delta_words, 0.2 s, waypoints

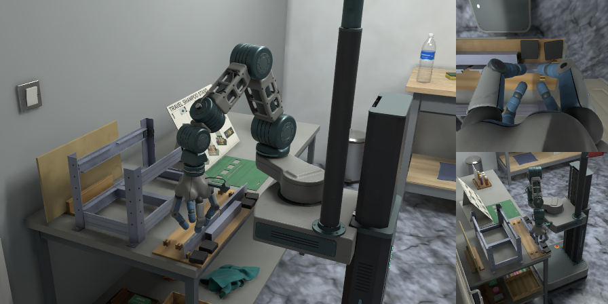R -86 701 1182, 0 100 0, -94 0 -34, 36, tips 0 -28 157, 28 0 158, 0 27 157, -28 0 158. Base. Camera 791, 1 38 93, 100 -1 0

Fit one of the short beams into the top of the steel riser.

R left 2 down 38 away 1 open 1t500501500i501500500m500500500r499500500 B500500500
